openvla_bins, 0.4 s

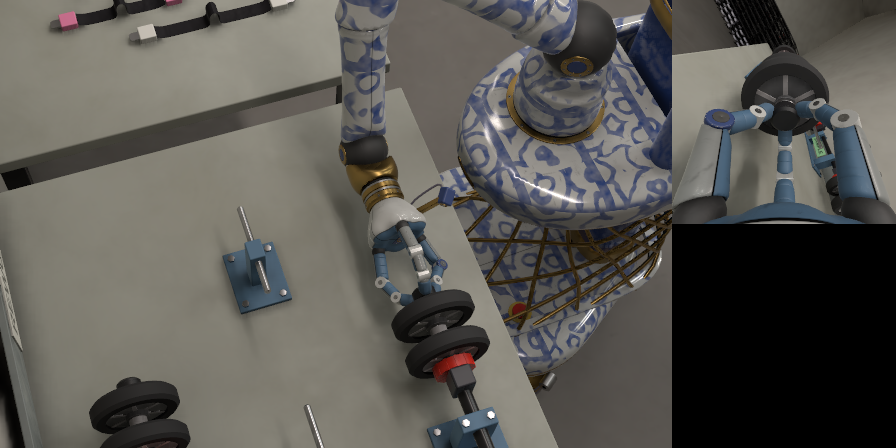R 123 98 1600, 32 84 -44, -80 0 -60, 25, tips 0 -21 145, 20 11 145, -15 10 145. Base. Camera 1537, 3 -47 -88

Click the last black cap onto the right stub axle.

130 133 125 128 128 128 67 128 128 128 128 128 128 128 128 128 128 128 128
